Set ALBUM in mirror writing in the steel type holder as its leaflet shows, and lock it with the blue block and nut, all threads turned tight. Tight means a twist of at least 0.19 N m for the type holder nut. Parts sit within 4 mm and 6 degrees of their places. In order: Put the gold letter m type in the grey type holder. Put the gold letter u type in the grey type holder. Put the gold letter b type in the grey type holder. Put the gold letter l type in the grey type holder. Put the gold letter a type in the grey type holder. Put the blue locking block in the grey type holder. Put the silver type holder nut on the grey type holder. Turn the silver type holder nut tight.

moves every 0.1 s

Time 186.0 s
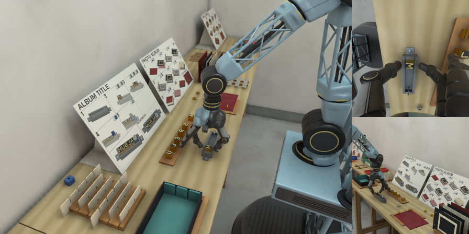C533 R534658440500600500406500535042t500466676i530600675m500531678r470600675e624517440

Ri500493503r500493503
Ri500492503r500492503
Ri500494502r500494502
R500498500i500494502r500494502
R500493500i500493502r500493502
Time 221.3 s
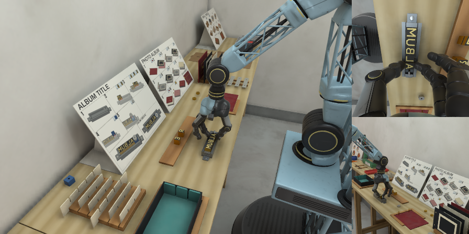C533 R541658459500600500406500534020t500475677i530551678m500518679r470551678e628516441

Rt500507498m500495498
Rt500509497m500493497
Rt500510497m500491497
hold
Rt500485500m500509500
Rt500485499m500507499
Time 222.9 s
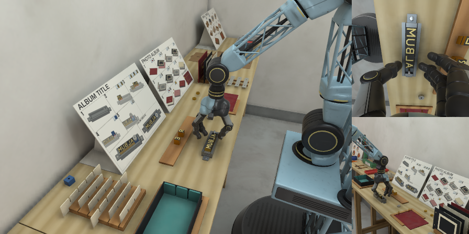C533 R541656459500600500406500534041t500467676i530551678m500531678r470551678e629516441

R498470498
R494462493500499500500
R482466481501494500500
R469477468502488499500
R458490457503480499500
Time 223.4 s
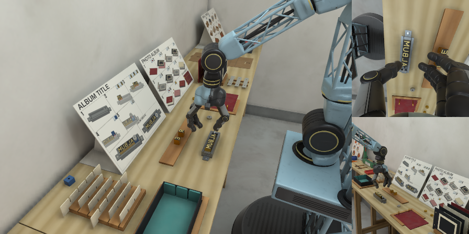C533 R532641449500600502403500523041t500467676i530551678m500531678r470551678e633516438

R454496451504475499500
R453499448505471500500
R452499448505469500500
R453499448505468501500
R453499449505468502500
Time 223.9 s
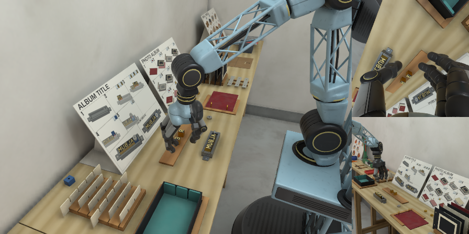C533 R510640426498599511403501475041t500467676i530551678m500531678r470551678e611519440

R453499448504468503500
R453499449504468504500
R452499451504468504500
R451499452503469505500
R447500456502471505500
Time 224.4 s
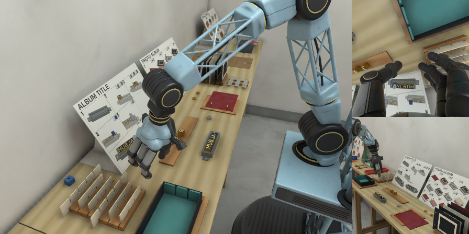C533 R483640397485598514435501424041t500467676i530551678m500531678r470551678e589526437

R444500462502475505500
R440501471501483504500
R439501480500491502500
R437502493
R436503502
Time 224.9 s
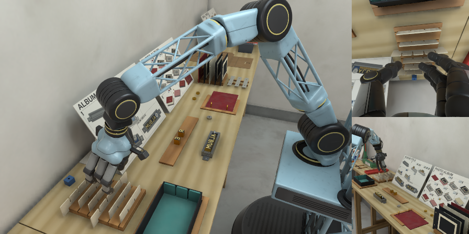C533 R452640385480597511453501412041t500467676i530551678m500531678r470551678e565541433

R435503513500500502500
R436503521
R442503524
R449504522
R458506518
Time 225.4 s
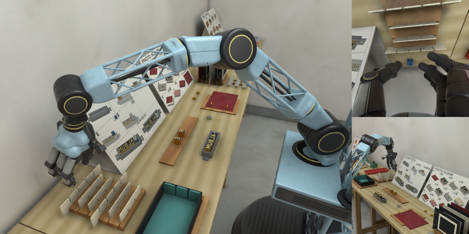C533 R422641394479597511453500412041t500467676i530551678m500531678r470551678e544561431

R465510516
R475518514
R483526511
R491528507e492512506
R497524505
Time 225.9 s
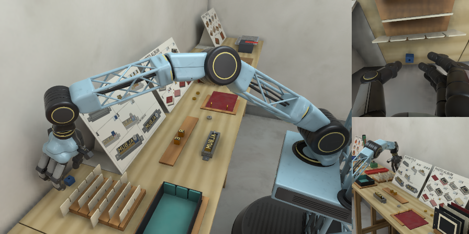C533 R412651399479597511453500412041t500467676i530551678m500531678r470551678e534573431

R500515503
R501508501
R500503500
hold
hold
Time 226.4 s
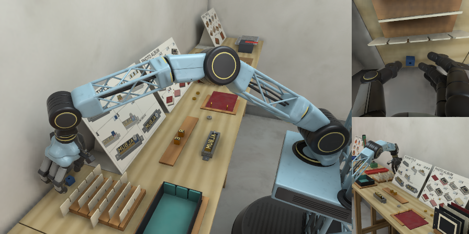C533 R412656400478597511453500412041t500467676i530551678m500531678r470551678e534574432

R497503501499500498500
R493506503498501497500
R491511504498501496500
R494512503498501496500
R496512502
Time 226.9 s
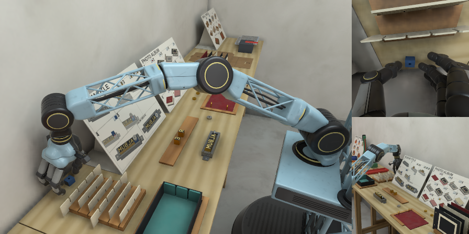C533 R409660401484598509452500412041t500467676i530551678m500531678r470551678e529581432

R498510501499500499500
R500505500
hold
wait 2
Rt500508500m500491501
hold
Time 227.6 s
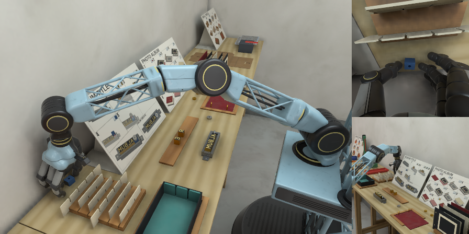C533 R409662401484598508452500412038t500468676i530551678m500530678r470551678e528583432

Ri500499501m500491500
Rm500493499
Rt500504500
Rt500505501m500493499
Rt500506500m500490498
Rt500507499i500500499m500488497
Rt500507498m500486496
Rt500508497m500485495
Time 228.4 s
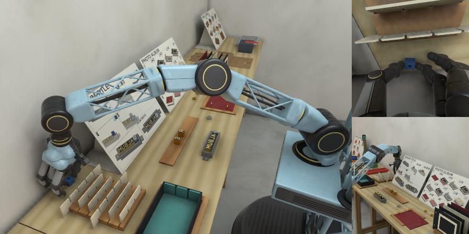C533 R409662401484598508452500412023t500475677i530550678m500521679r470551678e528583432

Rt500508496
hold
R500500501
R500495501
R501489500
R501479498
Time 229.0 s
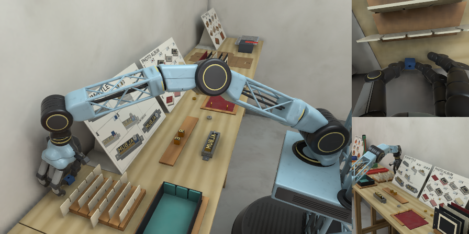C533 R409660401485598508452500412022t500475676i530550678m500520679r470551678e529583432

R502469498
R506458497e506489499
R513454495e510482502
R525462491
R538475485
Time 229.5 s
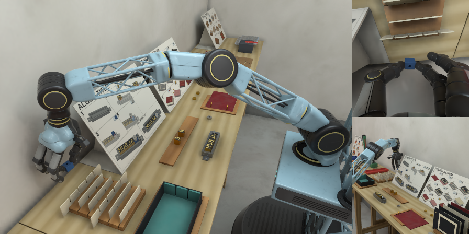C533 R414642399484598508452499412022t500475676i530550678m500520679r470551678e534574432

R549487482500499500500
R553493482
R557497483500498499500
R561497483500497499500
R565497488500497499500
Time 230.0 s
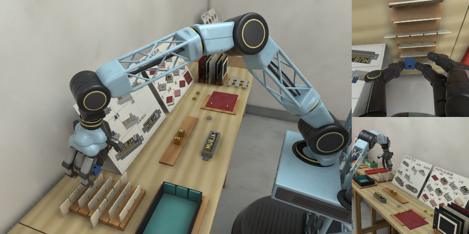C533 R442638389483598508455500411022t500475676i530550678m500520679r470551678e554549436

R567498494499497499500e545462511
R567501501499497498500
R566502508
R565502514500498499500
R564503520500497499500
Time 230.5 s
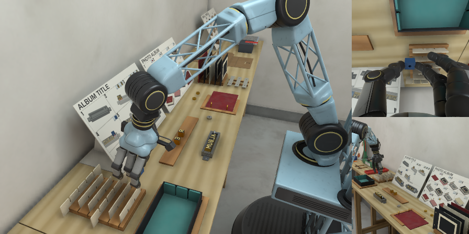C533 R476639391483598507459500409022t500475676i530550678m500520679r470551678e581530441

R562504526500496499500
R560505529499497498500
R558505530499498498500
R557505531500498499500
R553507529500497499500
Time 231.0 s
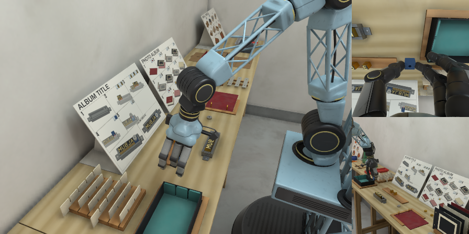C533 R507643405482598506464499407022t500475676i530550678m500520679r470551678e612519441

R549511526
R538520521
R526530514
R513533508
R505529503
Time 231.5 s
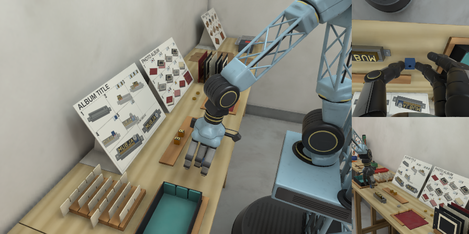C533 R524655415483598506466499406022t500475676i530550678m500520679r470551678e624517438

R501519501
R500511500
R500505500
hold
hold
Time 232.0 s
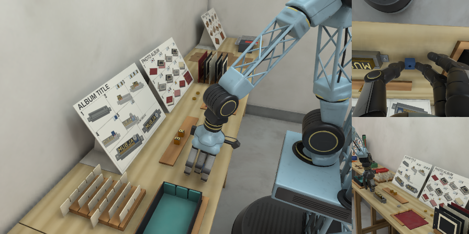C533 R525661415483598506466500406022t500475676i530550678m500520679r470551678e619517439

hold
R500501500
R500503500
R500505500
R500505500
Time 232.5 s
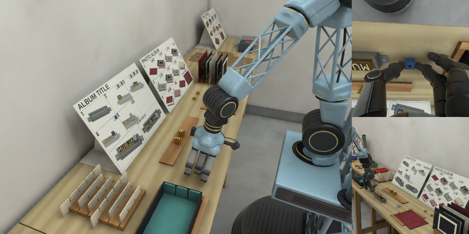C533 R525662415483598506466500406022t500475676i530550678m500520679r470551678e618517440

R500504500
hold
R500499500
hold
hold
hold
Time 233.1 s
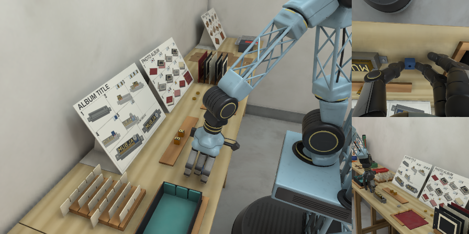C533 R525663415483598506466500406022t500475676i530550678m500520679r470551678e617518440

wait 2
R501500500t500493500m500508500
Rt500488500m500509500
Rt500484499m500508499
Rt500491500m500509500
Rt500499500m500504500
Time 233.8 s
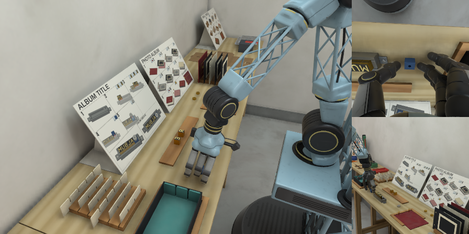C533 R525663415483598506466500406044t500462675i530550678m500529678r470551678e617518440

Rt500505501m500502500
hold
Rt500504500
hold
hold
R500495500
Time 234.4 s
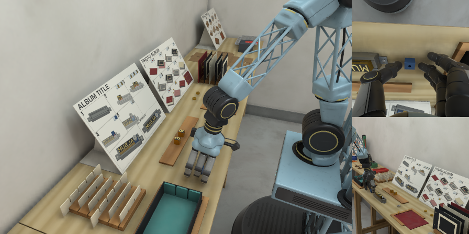C533 R525663415483598506466500406041t500467676i530550678m500531678r470551678e617518440

R500490500500501500500
R500488500500509499500
R499491500499519498500
R499495500498530497500
R499497500498537496500
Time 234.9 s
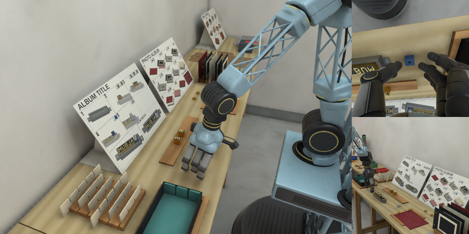C533 R525659415486599507449499414041t500467676i530550678m500531678r470551678e618517439

R499498500497543496500
R499498500496546497500
R499498501496548497500
R499497501495549498500
R499498502495548499500
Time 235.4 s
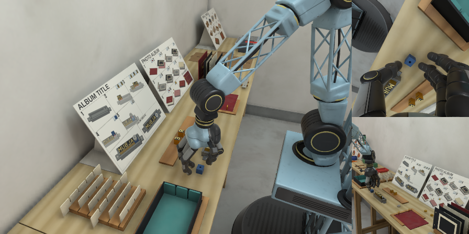C533 R524657415498600507403500477041t500467676i530550678m500531678r470551678e612519440

R500497502495546500500
R500498502496534501500
R500499501498516501500
R500500500499504500500
R500500500
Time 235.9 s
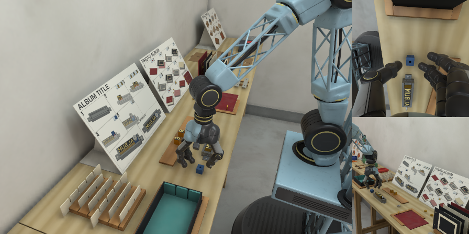C533 R524656416500600500406500534041t500467676i530550678m500531678r470551678e613518440

hold
hold
R500501500
R499506501
R499512501500501500500
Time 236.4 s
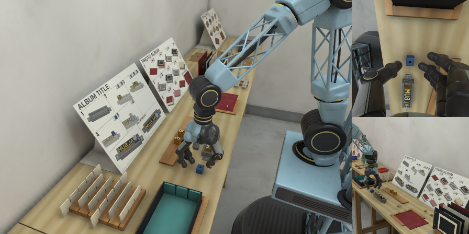C533 R524657416500600500406500533041t500467676i530550678m500531678r470551678e613518440

R499515501
R500513500
R501507500
hold
hold
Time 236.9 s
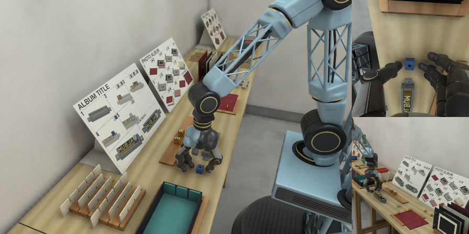C533 R524662416500600500406500534041t500467676i530550678m500531678r470551678e609519441

hold
Rt500510500m500490500
Rm500491500
Rt500509500m500491500
Rm500492500
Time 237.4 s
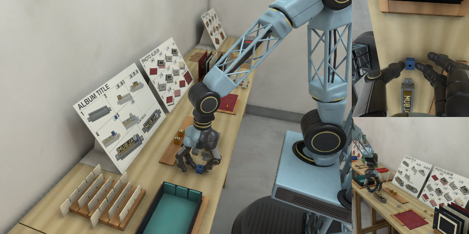C533 R524662416500600500406500534024t500475676i530550678m500523679r470551678e609519441

Rt500504500
Rt500504500m500493499
Rt500505500m500490498
Rt500506499m500487496
Rt500507498m500485495
Rt500507497m500485494
Rt500508496
hold
R500499500
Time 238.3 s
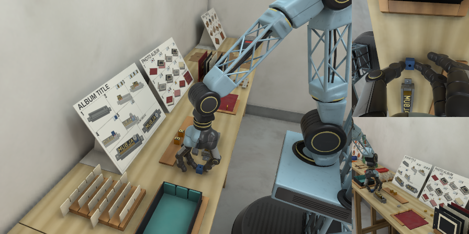C533 R524662416500600500406500534019t500476676i530550678m500518679r470551678e609519441

R500494500
R500488500
R500477501
R501470503
R504470509
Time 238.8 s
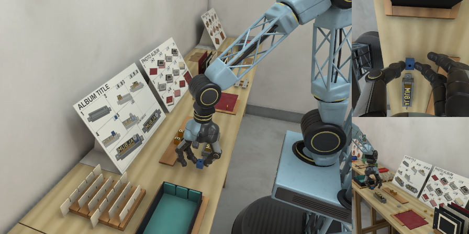C533 R524654416500600500406500534019t500476676i530550678m500518679r470551678e615518440

R506477517
R510486527
R513493535
R516497542
R518499548
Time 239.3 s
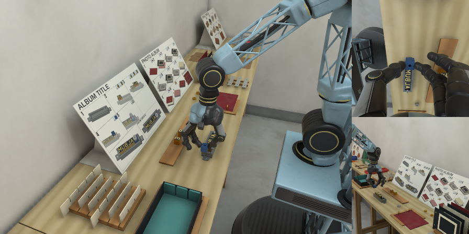C533 R529647429500600500406500534019t500476676i530550678m500518679r470551678e627516438

R520500550
R520500550501499500500
R519499548
R517500545
R515501538
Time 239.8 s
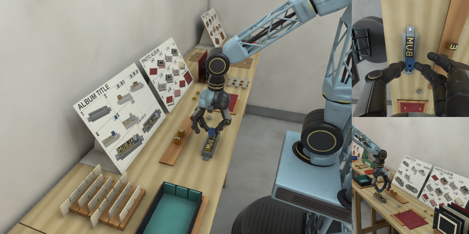C533 R539647456499600500406500533019t500476676i530550678m500518679r470551678e635516437

R511503529
R507504518
R503505508
R501504503
R501502501
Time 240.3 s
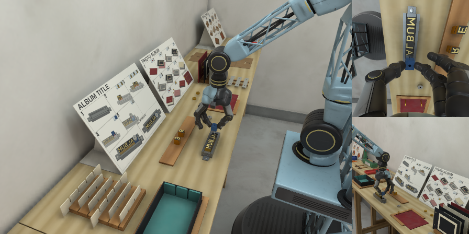C533 R543649465500600500406500533019t500476676i530550678m500518679r470551678e634516438

R500501501
hold
hold
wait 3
R500500500
R500502500
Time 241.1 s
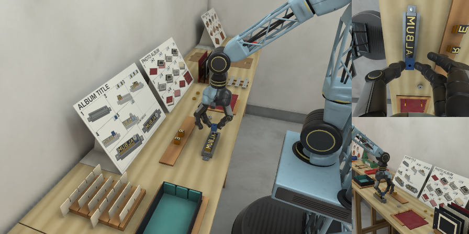C533 R543650465500600501406500533019t500476676i530550678m500518679r470551678e634516438

R500504500
R500505500
R500505500
R501506500
R500499500
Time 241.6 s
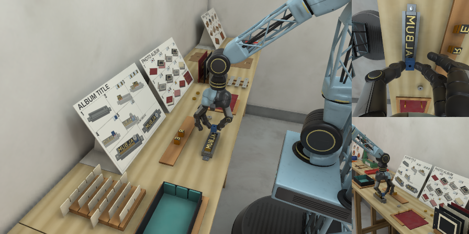C533 R542652465500600501406500533018t500477675i530550678m500519679r470551678e633516439

hold
Rt500501501m500496499
Rm500495498
Rt500503501m500493497
Rt500505500m500491496
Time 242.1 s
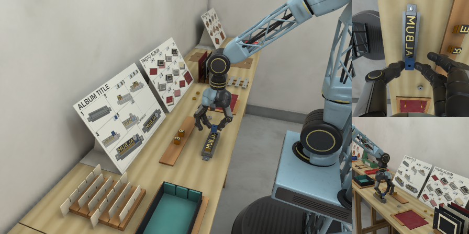C533 R542651465500600501406500533020t500475677i530550678m500518678r470551678e633516439

R501499500t500508499m500490496
R501497500t500510497m500489496
R500496500
Rt500503497m500498500
R500498500t500504496m500497500
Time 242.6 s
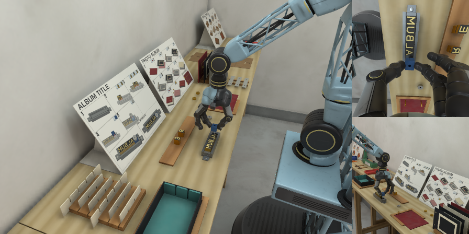C533 R543650465500600501406500533019t500476677i530550678m500519679r470551678e634516438

Rt500504495m500495499
Rt500506495m500491497
Rt500506497m500488496
Rt500506499m500486494
hold
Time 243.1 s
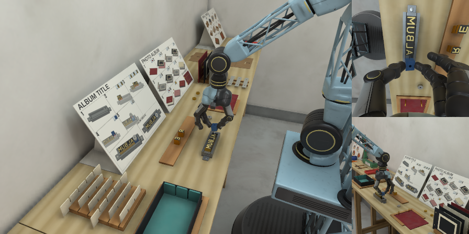C533 R543650465500600501406500533019t500476674i530550678m500519679r470551678e634516438

hold
R501499500500500502500
R503499500501501507500
R505499499502501512500
R506500499502501514500
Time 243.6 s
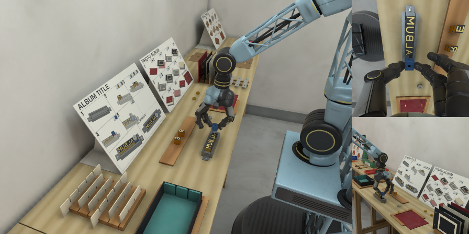C533 R543650465491600502406491534019t500475675i530550678m500518678r470551678e640516435

R504501500502501512500
R502503500501501507500
R501505500
R500505500
R500505500
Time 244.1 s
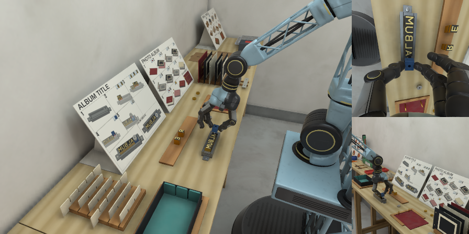C533 R544651465480598503408480535019t500475675i530550678m500518678r470551678e646516432

R500505500
R500506500
R500506500
R501506500
R501506500
